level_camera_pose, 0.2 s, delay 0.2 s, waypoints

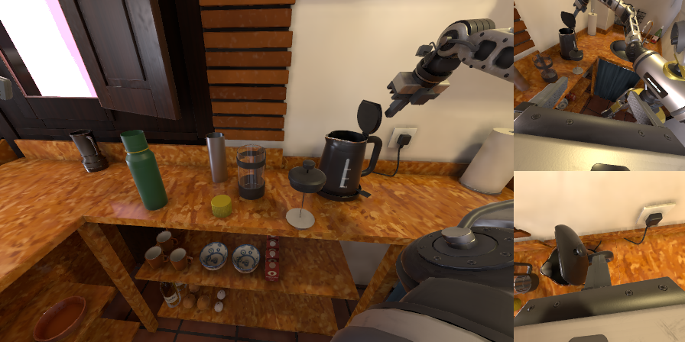R 403 125 566, -2 80 59, 100 0 3, 0. L -253 23 144, 87 43 24, 23 8 -97, 110. Camera 417, 0 50 86, 100 0 0
R601531391498580559600500503000 L437506286587543524523508403110

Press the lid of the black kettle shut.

R601533392500580560600500500000
